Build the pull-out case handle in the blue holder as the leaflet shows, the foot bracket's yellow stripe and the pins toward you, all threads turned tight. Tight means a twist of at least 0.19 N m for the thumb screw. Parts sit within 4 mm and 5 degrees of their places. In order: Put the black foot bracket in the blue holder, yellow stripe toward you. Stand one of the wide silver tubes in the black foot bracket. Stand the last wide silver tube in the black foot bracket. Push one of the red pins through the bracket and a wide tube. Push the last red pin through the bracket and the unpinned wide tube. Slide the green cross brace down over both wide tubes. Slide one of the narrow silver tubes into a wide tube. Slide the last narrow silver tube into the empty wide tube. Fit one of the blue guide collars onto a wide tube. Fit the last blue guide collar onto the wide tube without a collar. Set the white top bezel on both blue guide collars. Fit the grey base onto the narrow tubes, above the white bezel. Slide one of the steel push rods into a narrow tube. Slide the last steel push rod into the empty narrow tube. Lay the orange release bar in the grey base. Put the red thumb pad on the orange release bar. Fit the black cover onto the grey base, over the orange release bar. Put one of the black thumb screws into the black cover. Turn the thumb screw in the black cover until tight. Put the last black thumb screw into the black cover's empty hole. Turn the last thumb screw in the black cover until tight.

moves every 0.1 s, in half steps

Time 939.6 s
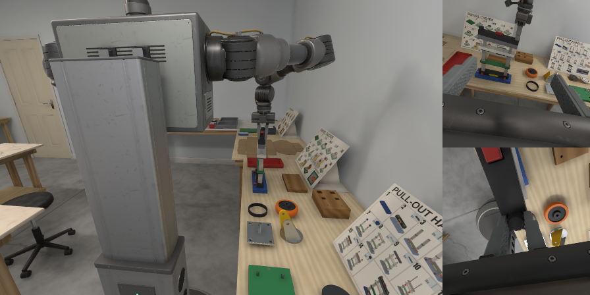C519 R548573489500600500595500470023e588480450 L441544505598515489489500401110e323499486

R500498498500526500500
R500498500500518500500
R500500500500518500500
R500500498500518498500
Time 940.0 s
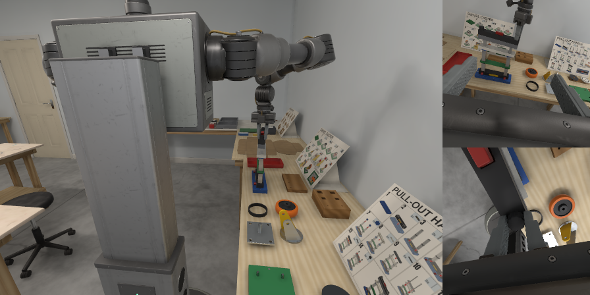C519 R548573489499600500591501458024e588479450 L441544505598515489489500401110e323499486

R502500498500520498500
R500500500500496500500
hold
hold
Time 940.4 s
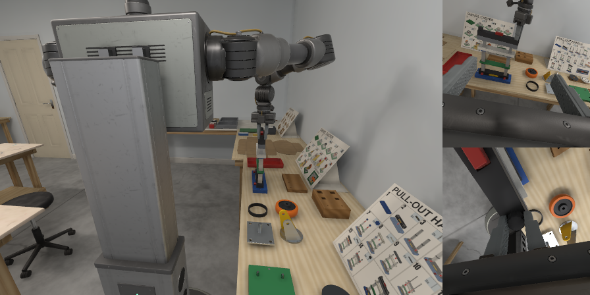C519 R548573489500600500591500458023e588479450 L441544505598516489489500401110e323499486

R500500500500500500500
hold
hold
hold
R500500500500508500500
